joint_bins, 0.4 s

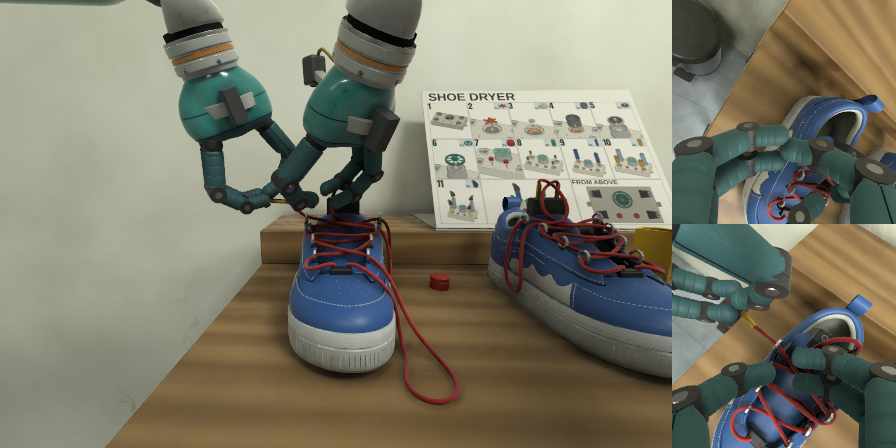R joints 116 52 -76 121 -121 74 -30, 523 18 125, 56 29 -78, 61 -77 16, 13, tips 0 -15 130, 12 14 131, -12 14 131. L joints 106 64 -63 115 -103 76 17, 546 84 123, 39 -24 -89, 42 -81 41, 0, tips 0 6 128, 12 -5 130, -12 -6 130. Torso joints 379. Base. Head 0 10. Camera 188 0 159, 98 0 -17, 0 -100 0

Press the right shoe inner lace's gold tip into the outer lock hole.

129 128 132 121 141 123 118 27 128 128 128 128 128 128 128 128 128 135 122 127 120 139 142 130 0 128 128 128 128 128 128 128 128 128 128 128 128 128 128 128
